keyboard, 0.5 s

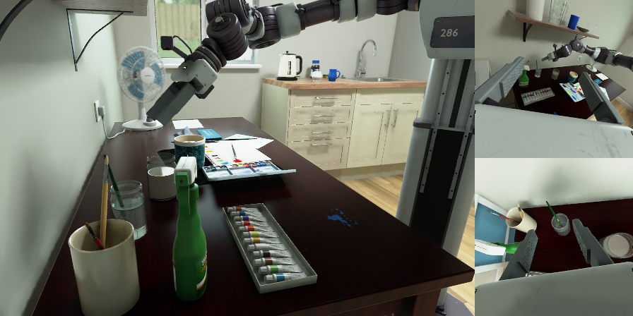R -159 123 608, -61 69 -39, -48 6 87, 66. L 385 -130 463, -95 7 29, 29 -1 96, 104. Camera 371, 0 32 95, 100 -1 0

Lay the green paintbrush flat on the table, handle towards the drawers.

R> a47 f23 s47 i1 q1 j3
